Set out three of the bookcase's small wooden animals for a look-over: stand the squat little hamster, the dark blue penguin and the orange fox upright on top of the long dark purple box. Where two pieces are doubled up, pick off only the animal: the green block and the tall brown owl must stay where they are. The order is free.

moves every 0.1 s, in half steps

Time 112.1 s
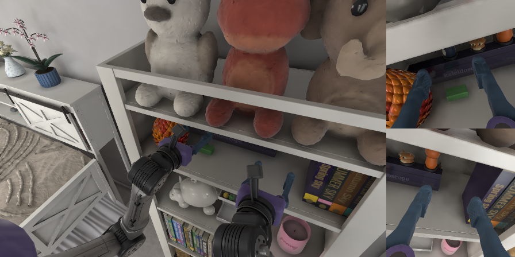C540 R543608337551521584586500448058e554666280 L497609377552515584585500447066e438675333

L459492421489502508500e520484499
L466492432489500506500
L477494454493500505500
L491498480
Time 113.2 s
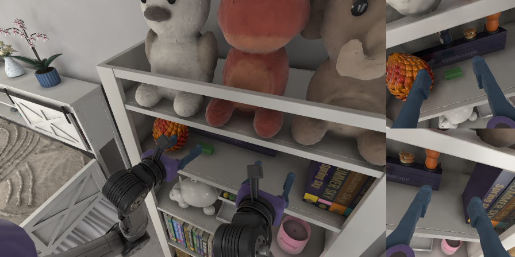C540 R543608337551521584586500448058e554666280 L491608364552522582584500446066e442672332

done
